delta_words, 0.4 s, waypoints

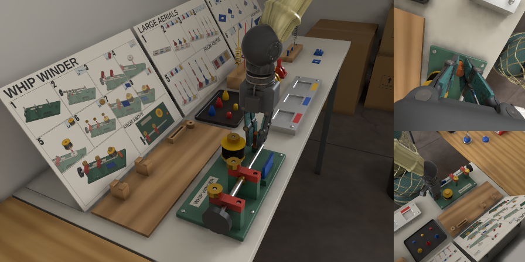R 123 480 697, -1 100 0, 88 0 -47, 13. Camera 537, -3 55 84, 100 5 0

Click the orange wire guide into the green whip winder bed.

R down 6 tipaway 0 close 13
